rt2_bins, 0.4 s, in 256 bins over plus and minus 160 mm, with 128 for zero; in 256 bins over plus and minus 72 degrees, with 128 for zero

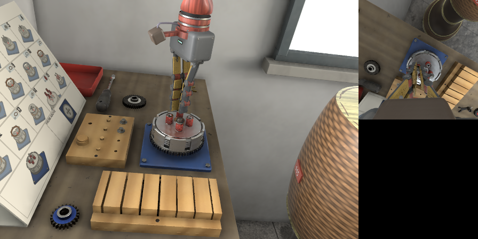R 505 -11 932, 1 0 -100, -68 73 -1, 7. Base. Camera 432 551 1256, 11 -83 -55, -97 -20 12

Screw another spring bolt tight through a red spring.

0 132 128 139 128 128 127 255 128 128 128
